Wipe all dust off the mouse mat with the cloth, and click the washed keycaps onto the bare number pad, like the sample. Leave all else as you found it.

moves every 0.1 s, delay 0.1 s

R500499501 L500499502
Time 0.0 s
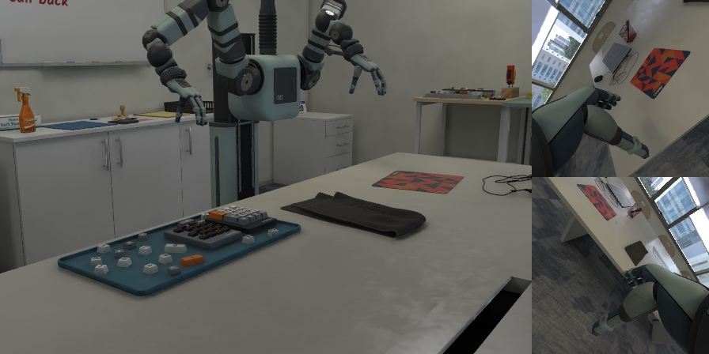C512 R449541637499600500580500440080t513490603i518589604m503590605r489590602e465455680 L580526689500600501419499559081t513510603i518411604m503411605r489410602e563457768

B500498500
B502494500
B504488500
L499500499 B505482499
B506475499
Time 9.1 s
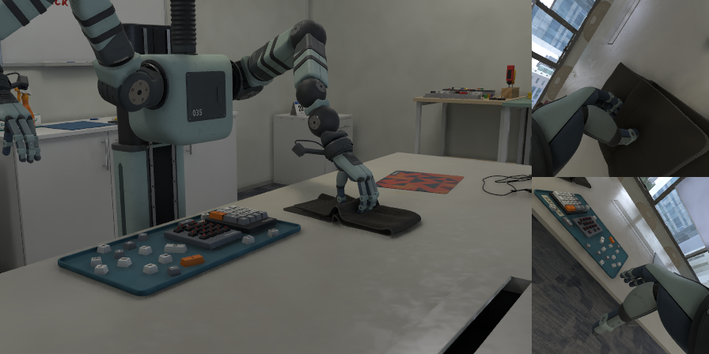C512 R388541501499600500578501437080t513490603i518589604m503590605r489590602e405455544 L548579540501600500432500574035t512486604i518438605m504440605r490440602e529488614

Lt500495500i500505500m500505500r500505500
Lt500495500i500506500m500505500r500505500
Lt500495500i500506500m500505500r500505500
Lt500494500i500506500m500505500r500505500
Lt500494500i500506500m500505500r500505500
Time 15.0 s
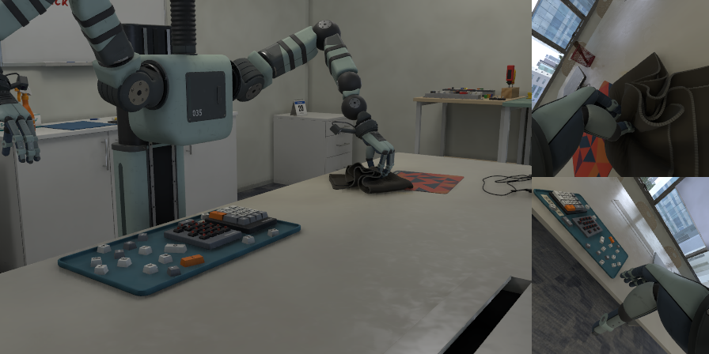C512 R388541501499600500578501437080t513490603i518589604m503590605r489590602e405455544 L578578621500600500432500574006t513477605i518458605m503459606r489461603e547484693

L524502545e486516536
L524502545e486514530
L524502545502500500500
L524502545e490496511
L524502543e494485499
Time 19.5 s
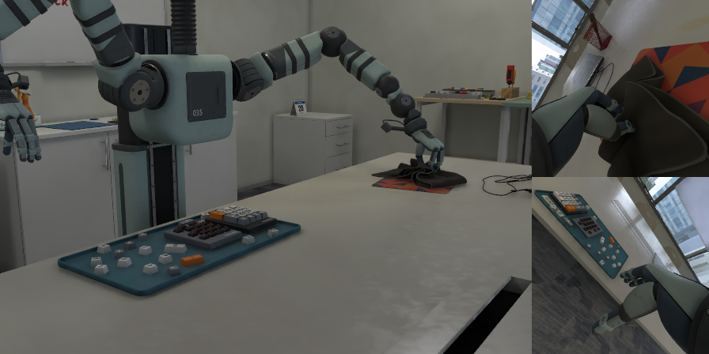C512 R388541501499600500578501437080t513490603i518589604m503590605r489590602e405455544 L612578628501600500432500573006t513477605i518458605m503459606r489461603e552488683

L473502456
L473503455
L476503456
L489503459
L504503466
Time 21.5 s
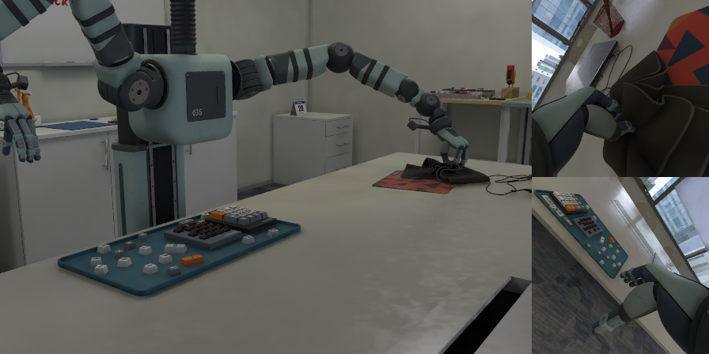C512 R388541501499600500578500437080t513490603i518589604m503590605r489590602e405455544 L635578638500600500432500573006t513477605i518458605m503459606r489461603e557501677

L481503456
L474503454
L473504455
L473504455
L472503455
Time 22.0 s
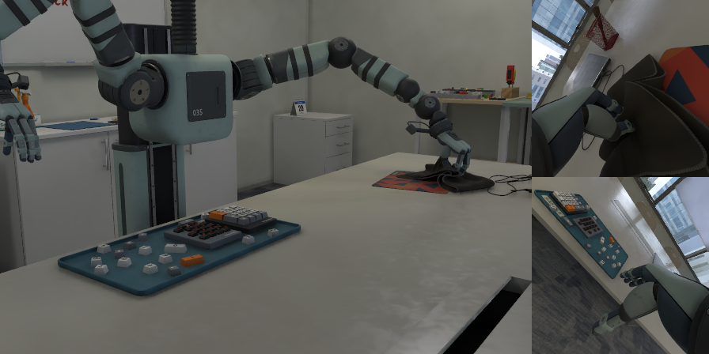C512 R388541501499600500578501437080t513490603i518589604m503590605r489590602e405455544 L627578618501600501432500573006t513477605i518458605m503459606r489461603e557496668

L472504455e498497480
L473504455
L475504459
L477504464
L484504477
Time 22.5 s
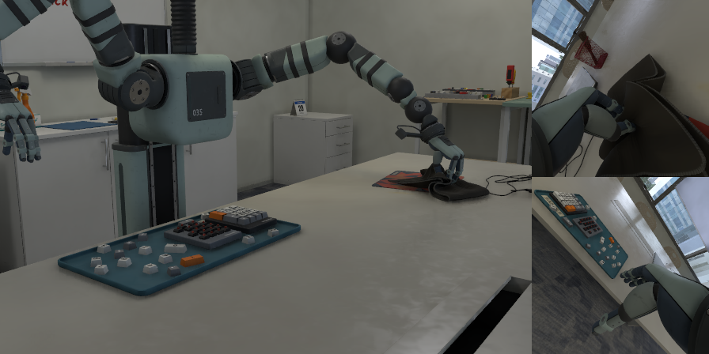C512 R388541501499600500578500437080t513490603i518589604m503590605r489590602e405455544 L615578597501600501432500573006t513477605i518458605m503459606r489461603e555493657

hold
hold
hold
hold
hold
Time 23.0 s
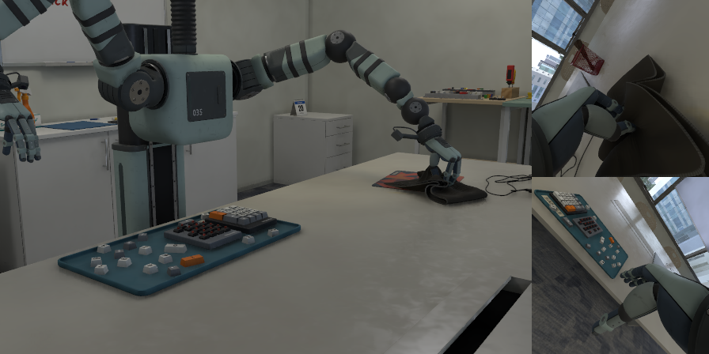C512 R388541501499600500578500437080t513490603i518589604m503590605r489590602e405455544 L612578591501600501432500573006t513477605i518458605m503459606r489461603e555492653

L483504506
L469504514
L459504521
L456503525
L455503526
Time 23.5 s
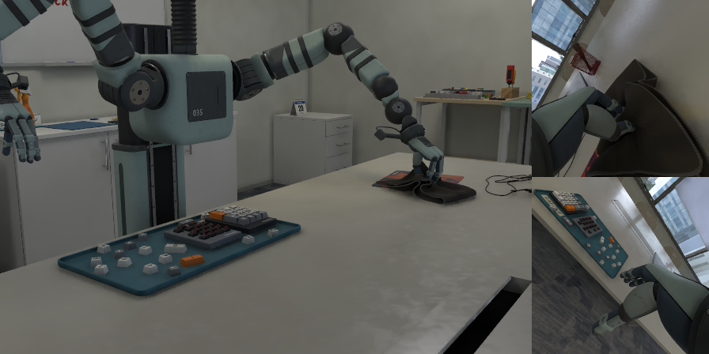C512 R388541501499600500578501437080t513490603i518589604m503590605r489590602e405455544 L600578597501600500432501574006t513476605i518458606m503459606r489461603e554487660

L455503526
L455503526
L457503527e495495529
L467503532e495499533
L482503534e495502533
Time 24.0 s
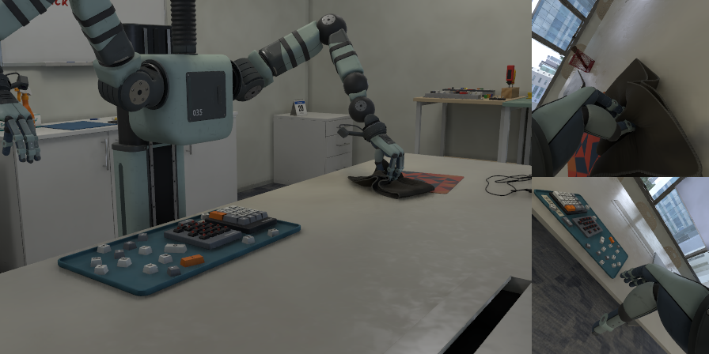C512 R388541501499600500578501437080t513490603i518589604m503590605r489590602e405455544 L579578609501600500432501574006t513476605i518458606m503459606r489461603e550480675

L506503524e498503520
L527503509
L539502493
L543502482
L544502477
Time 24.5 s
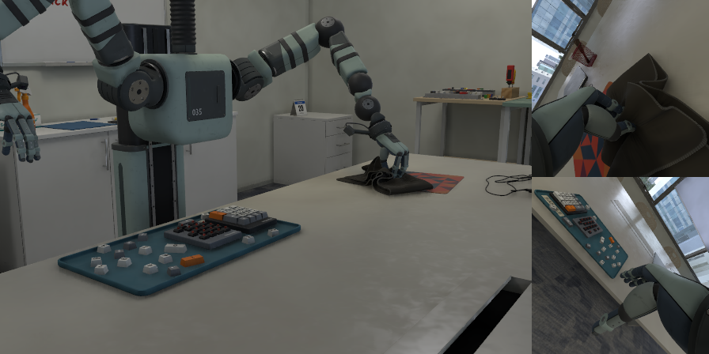C512 R388541501499600500578500437080t513490603i518589604m503590605r489590602e405455543 L588578614500600500432500574006t513477605i518458606m503459606r489461603e550482681

L543501476
L543502476
L542502478
L541502487
L536502499
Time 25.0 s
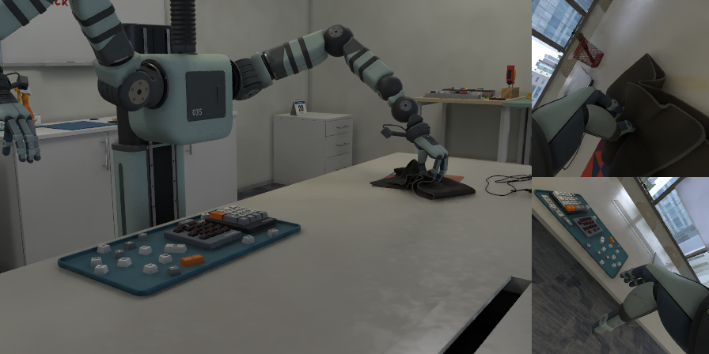C512 R388541501499600500578500437080t513490603i518589604m503590605r489590602e405455543 L610578603500600501432499574006t513477605i518458605m503459606r489461603e554488665

L517502516
L495502529
L475502533
L462502530e493487537
L457503527e491488537
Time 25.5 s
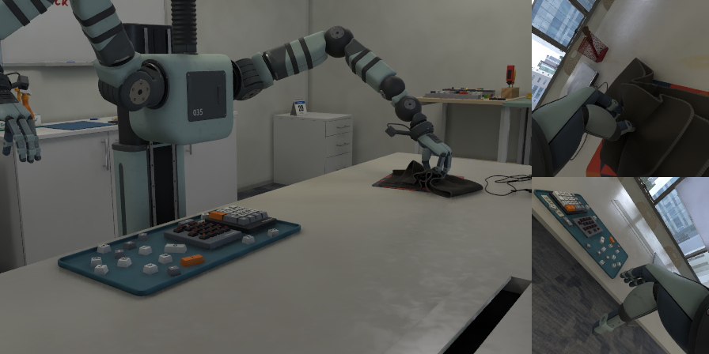C512 R388541501499600500578501437080t513490603i518589604m503590605r489590602e405455544 L611578612501600500432501574006t514476605i518458606m503459606r489461603e555489670

L455503526
L455503526
L456503527
L463502530
L474502532
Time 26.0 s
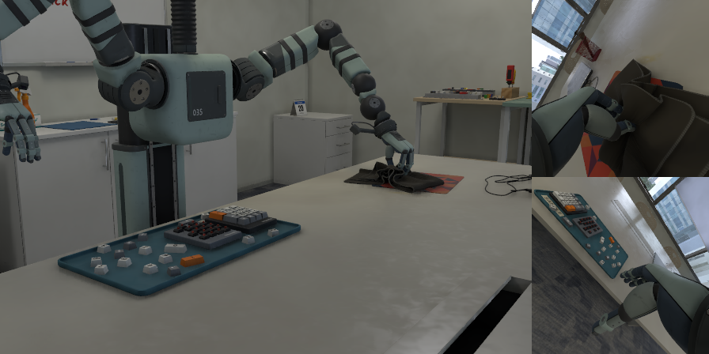C512 R388541501499600500578501437080t513490603i518589604m503590605r489590602e405455544 L589578625501600500432501574006t514476605i518458606m503459606r489461603e549483689

L499503525
L523503514
L538503499
L543502485
L544502478
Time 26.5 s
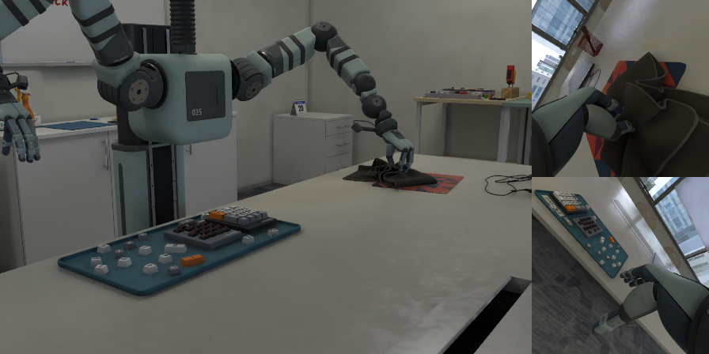C512 R388541501499600500578500437080t513490603i518589604m503590605r489590602e405455543 L595578631500600500432500574006t514477605i518458606m503459606r489461603e547484695

L543502476
L542502476
L542502476
L539502477
L534502480
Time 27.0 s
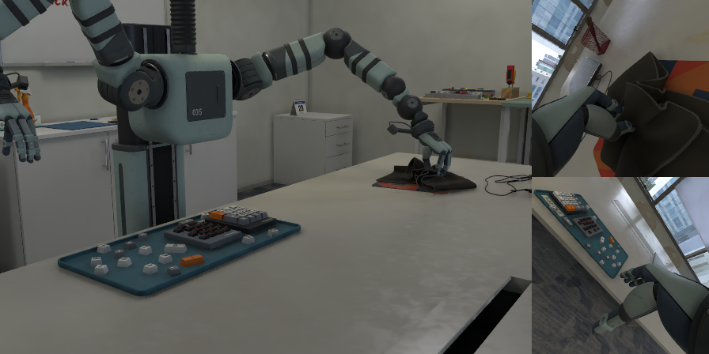C512 R388541501499600500578500437080t513490603i518589604m503590605r489590602e405455543 L618578619500600501432499574006t514477605i518458605m503459606r489461603e555490675

L521502488
L507502495
hold
hold
hold
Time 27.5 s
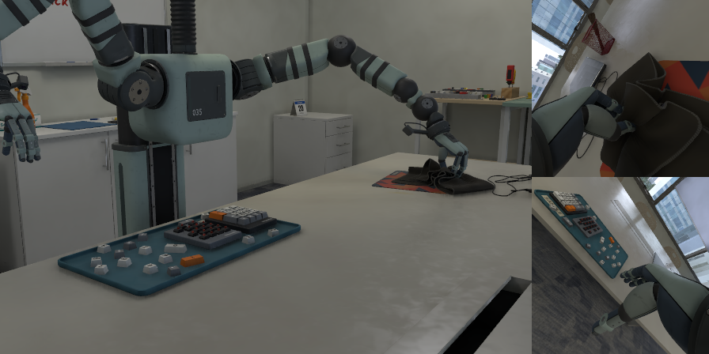C512 R388541501499600500578500437080t513490603i518589604m503590605r489590602e405455544 L625578615500600501432500573006t514477605i518458606m503459606r489461603e557495667

L507502513
L511502527
L497503534
L476503533e492486537
L461503530e488484542
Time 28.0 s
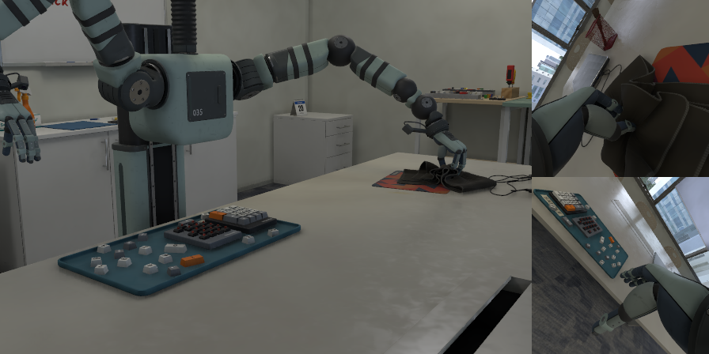C512 R388541501499600500578501437080t513490603i518589604m503590605r489590602e405455544 L625578624501600500432501574006t514476605i518458606m503459606r489461603e557495672

L457503527
L456503526
L456503525
L456503525
L458503527
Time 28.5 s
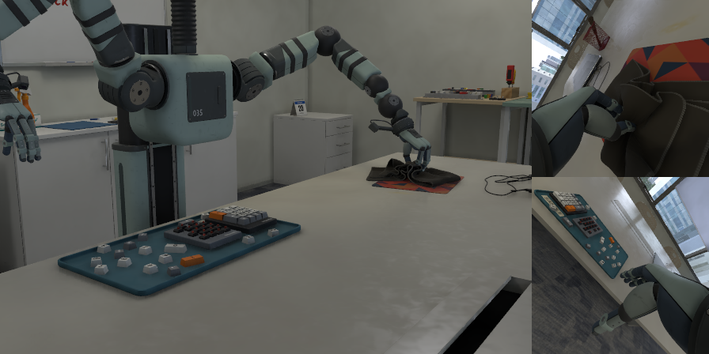C512 R388541501499600500578501437080t513490603i518589604m503590605r489590602e405455544 L604578637501600499432501574006t514476605i518458606m503459607r489461603e549488694

L471503531
L487504533
L510504521e500498499
L529503505
L541503490
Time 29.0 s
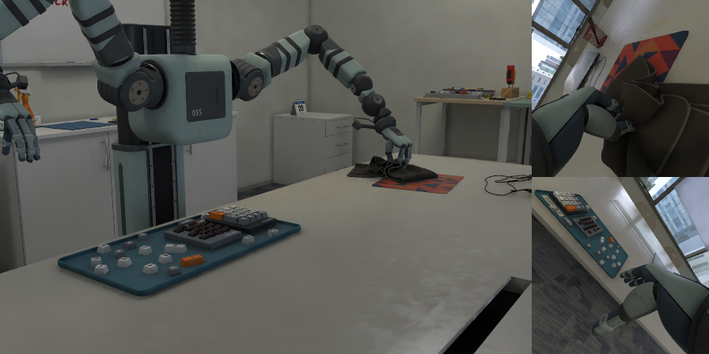C512 R388541501499600500578500437080t513490603i518589604m503590605r489590602e405455544 L598578649501600499433501574005t514476605i518458606m503459606r489461603e541486706

L544503481
L543503477
L542502476
L541502476
L541503477
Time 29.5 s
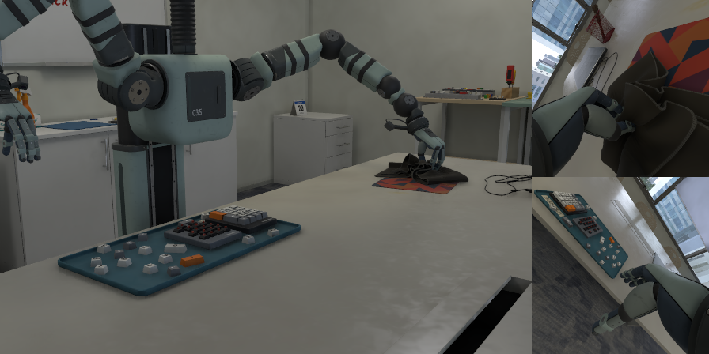C512 R388541501499600500578500437080t513490603i518589604m503590605r489590602e405455544 L620578639500600500432499574005t514477605i518458606m503459606r489461603e552491688

L540503486
L535503499
L516503516
L495503529
L476503534
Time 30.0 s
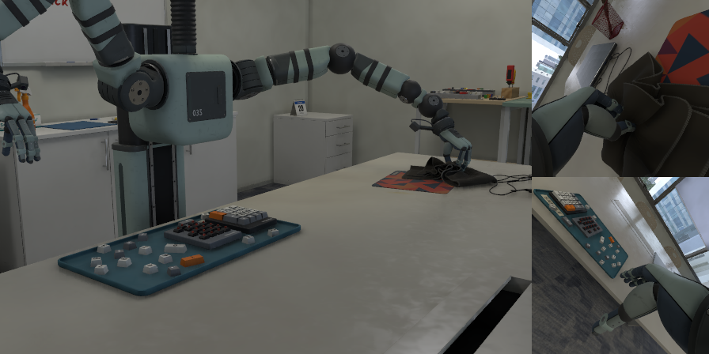C512 R388541501499600500578501437080t513490603i518589604m503590605r489590602e405455544 L634578637500600500432500574005t514476605i518458606m503459606r489461603e558501676

L463504531
L457503527
L455503525e479485541
L455503524501500501500e478490540
L457504524
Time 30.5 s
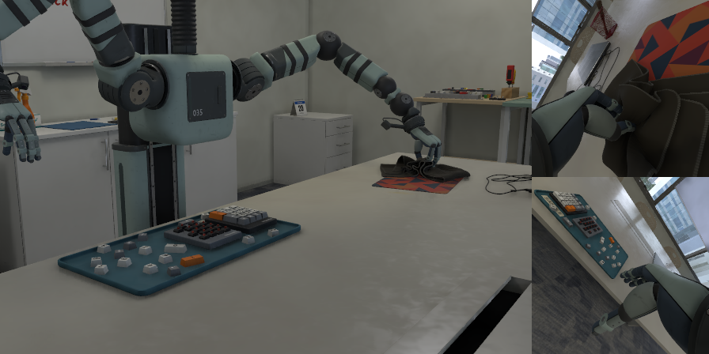C512 R388541501499600500578500437080t513490603i518589604m503590605r489590602e405455544 L616578652501600499432501574005t514476605i518458606m503459607r489461603e549491696

L459504523
L463504520e482485515
L476504513e491487503
hold
hold
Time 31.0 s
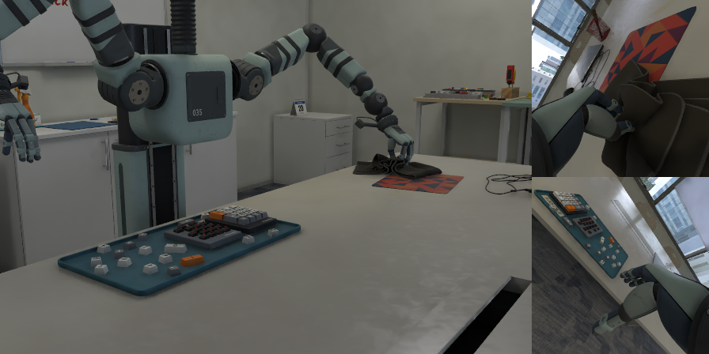C512 R388541501499600500578500437080t513490603i518589604m503590605r489590602e405455544 L600578660502600500433501574006t514476605i518458606m503459607r489461603e539485708

hold
L497494502e498491495
L497484501e496481489
L496471495e493470482
L493464487e490465475
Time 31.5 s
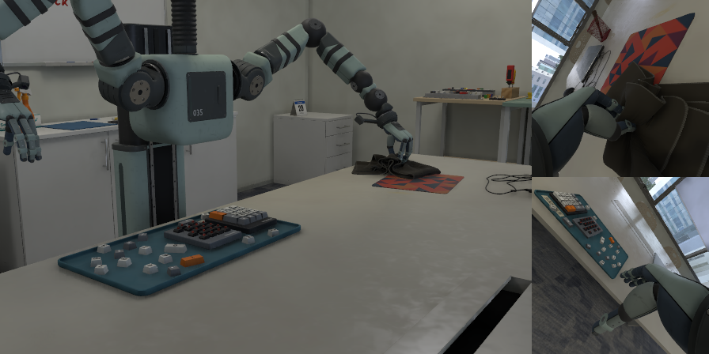C512 R388541501499600500578501437080t513490603i518589604m503590605r489590602e405455544 L600575660500600500432500574006t514476605i518458606m503459607r489461603e538481706

L487470472e493465465
L482482459e497473461
L479492452e500482466
L478498451499500501500e502490471
L478499452
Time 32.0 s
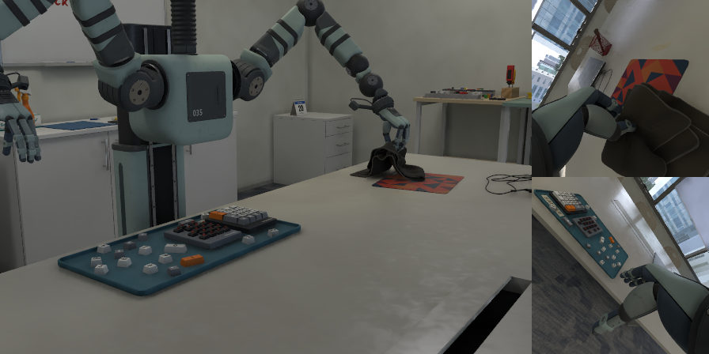C512 R388541501499600500578501437080t513490603i518589604m503590605r489590602e405455544 L592564642500600501432500574006t514476605i518458606m503459607r489461603e535465689

L478500451
L478499451
L478499450
L478499451499500500500
L478500451
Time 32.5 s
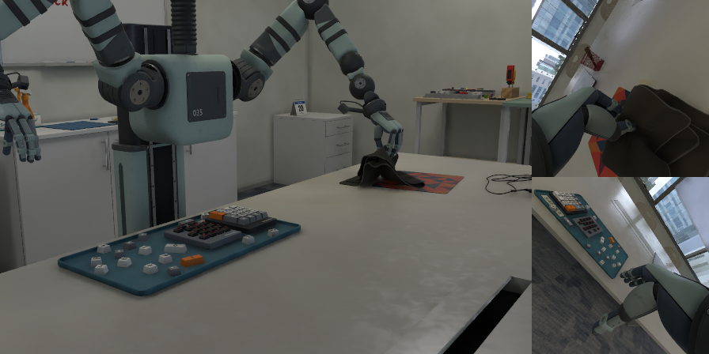C512 R388541501499600500578501437080t513490603i518589604m503590605r489590602e405455544 L580564615500600501432500573006t514476605i518458606m503459607r489461603e536462671

L478500451
L478499452
L478499452
L478499452
L478500452
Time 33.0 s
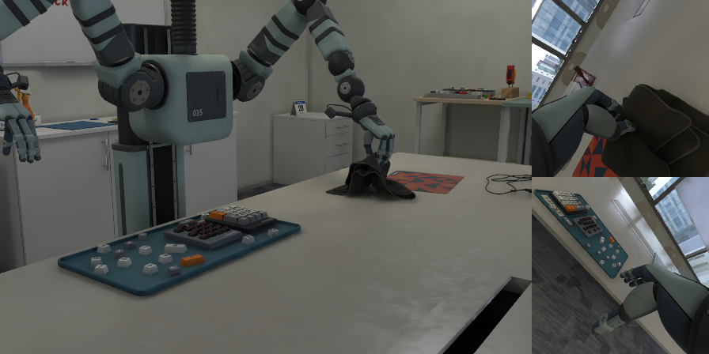C512 R388541501499600500578501437080t513490603i518589604m503590605r489590602e405455544 L569564589500600500432500573006t514476605i518458606m503459607r489461603e532461649

L478500452
L478499452
L479499453499501500500
L478499452e490514470
L479500453e491517471
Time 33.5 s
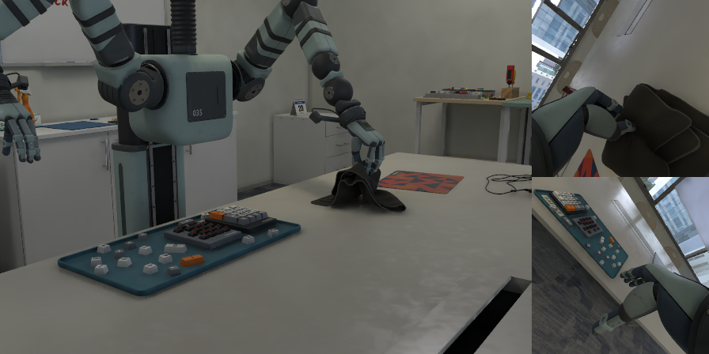C512 R388541501499600500578501437080t513490603i518589604m503590605r489590602e405455544 L558564563500600500432500574006t514476605i518458606m503459607r489461603e524465630

L479503454
L480508456
L485518468
L491527481e505529481
L497526493e511525490
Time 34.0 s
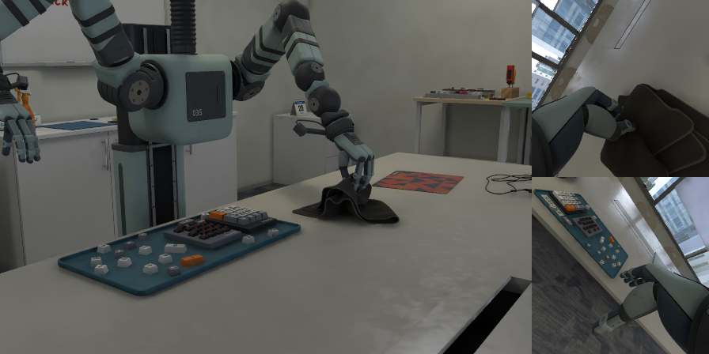C512 R388541501499600500578501437080t513490603i518589604m503590605r489590602e405455544 L548570541501600500432500574006t514476605i518458606m503459607r489461603e518475614

L500519500e510518495
L500510502e506510498
hold
hold
hold
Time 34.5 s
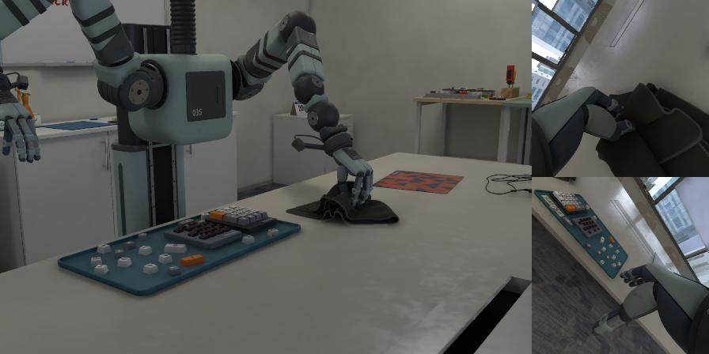C512 R388541501499600500578500437080t513490603i518589604m503590605r489590602e405455544 L548576540501600499432501574005t514476605i518458606m503459606r489461603e522483612

hold
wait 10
L500503503501500501500t506452470i495528482m502515490r500499500
Lt502470490i498508497m500497499r499489502
Lt499509502i500477503m500470501r497465502
L500503503500500500500t499530500i500461500m501462500r499461501
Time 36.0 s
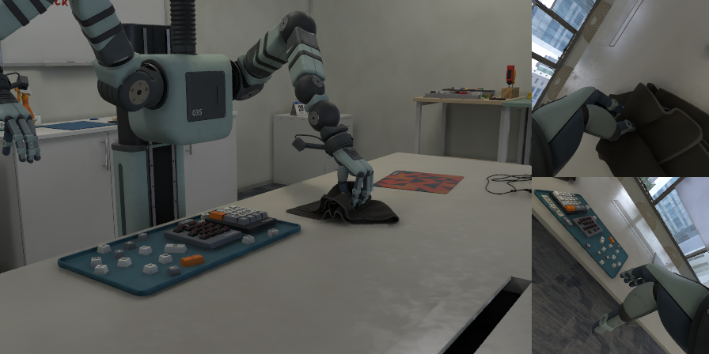C512 R388541501499600500578501437080t513490603i518589604m503590605r489590602e405455544 L548576540500600500432500574006t514476605i518456606m503457607r489459603e522483612

Lt499535498i500461498m501466498r500466497
Lt499534495i499470495m501479497r503483497
Li500488497m500491498r502492498
Lt500503499i500497499m500497499
Lt500495502
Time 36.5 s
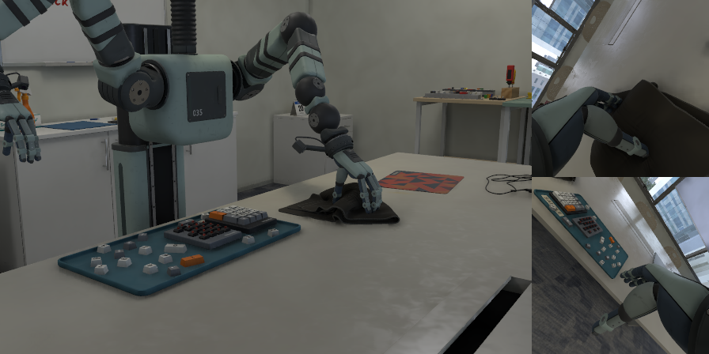C512 R388541501499600500578501437080t513490603i518589604m503590605r489590602e405455544 L548577540500600500432500574081t512512603i517416606m504416605r489416603e522483612

L500499501t500493502
L500495501
L500485501
L500471502
L500457504
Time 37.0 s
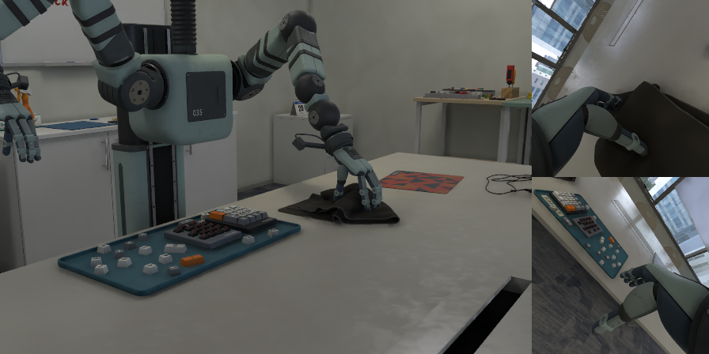C512 R388541501499600500578501437080t513490603i518589604m503590605r489590602e405455544 L548574540500600500432500574077t512507604i517418606m504415605r489415602e522481612

L502452513
L507460533
L510473550500499500500
L512486560
L513495564500499500500
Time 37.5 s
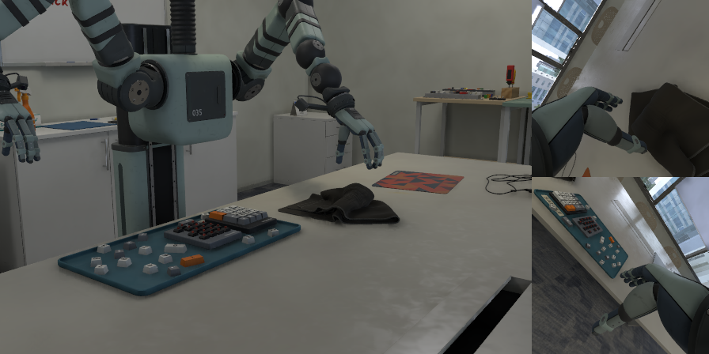C512 R388541501499600500578501437080t513490603i518589604m503590605r489590602e405455544 L550554552501600500432500573076t512506604i517418606m504415605r489415602e522465627

L514498565
L514498565500499500500
L513498565501498500500
L513498564e510496556
L514498565
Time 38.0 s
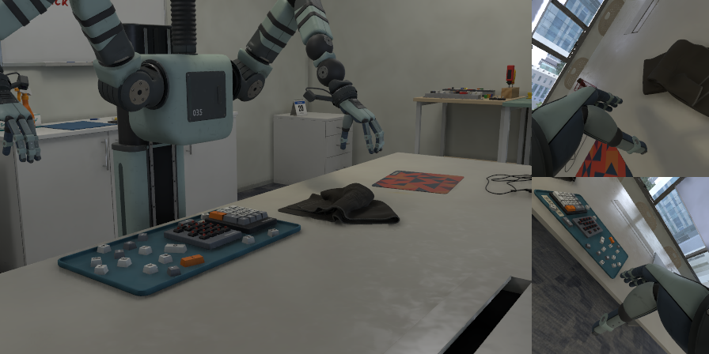C512 R388541501499600500578501437080t513490603i518589604m503590605r489590602e405455544 L557553586501600500431501572077t512506604i517418606m504415605r489415602e528456654

L514499565500499500500
L514498565500498500500
L511498558e497515564
L507500540e505527556
L504501524e519548554
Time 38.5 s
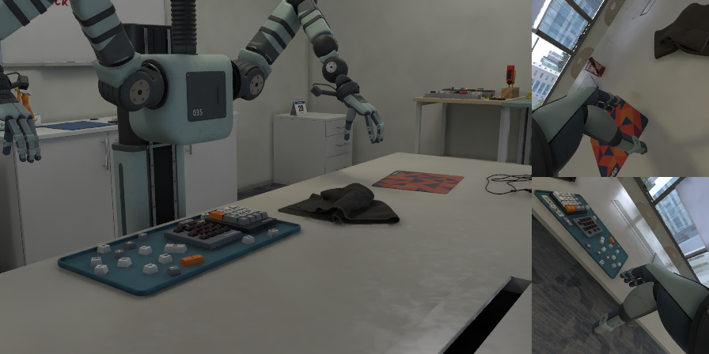C512 R388541501499600500578501437080t513490603i518589604m503590605r489590602e405455544 L564552619500600499429501571077t512506604i517418606m504415605r489415602e529460689

L504500518501499500500e523560548
L505499520e517559538
L504499520e510552529
L503499519e505545522
L502499519e502541517
